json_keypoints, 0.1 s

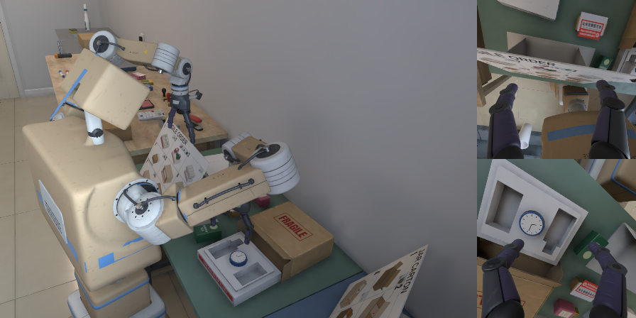R 311 -224 939, -11 7 -99, -33 94 10, 107, tips 0 -62 146, 0 61 147. L 364 130 1127, 0 0 -100, 0 -100 0, 126, tips 0 75 146, 0 -74 147. Base. Camera -252 -855 1684, 59 64 -50, 76 -65 5
{"right": {"points": [323.7, -232.0, 1057.8, 331.5, -283.8, 932.5, 289.9, -164.3, 945.0], "thumb": [0.0, -62.5, 146.3], "index": [0.0, 61.2, 146.6]}, "left": {"points": [364.2, 129.9, 1247.0, 363.9, 57.1, 1126.9, 364.0, 203.2, 1127.1], "thumb": [0.0, 74.6, 146.0], "index": [0.0, -74.0, 146.6]}, "base": [0.0, 0.0, 0.000]}

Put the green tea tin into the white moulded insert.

{"right": {"points": [318.7, -184.1, 1061.4, 356.1, -217.1, 934.9, 272.5, -121.2, 950.0], "thumb": [0.0, -62.6, 146.3], "index": [0.0, 61.6, 146.5]}, "left": {"points": [364.3, 130.2, 1246.9, 364.2, 57.2, 1126.9, 364.2, 203.3, 1126.9]}, "base": [0.2, -0.2, 0.000]}
